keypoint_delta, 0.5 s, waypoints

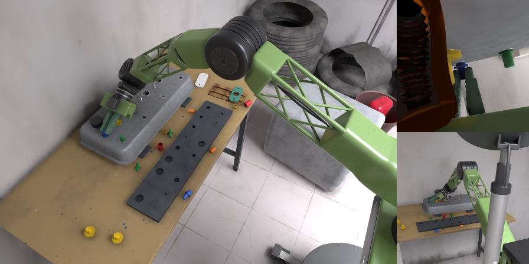R -332 831 669, -43 49 -76, 87 0 -49, 10. Camera 933, 0 77 63, 100 0 0

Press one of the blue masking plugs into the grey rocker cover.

R500512500509500495491500505
